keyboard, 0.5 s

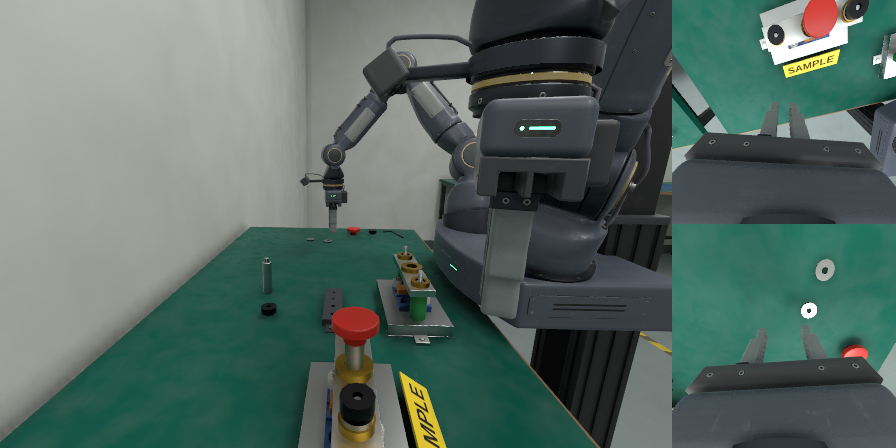R -8 248 995, 1 100 0, -7 0 100, 48. L 115 97 208, 0 100 0, 37 0 93, 15. Base. Camera 314, 0 23 97, 100 -1 0

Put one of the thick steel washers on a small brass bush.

R> a15 f31 w39
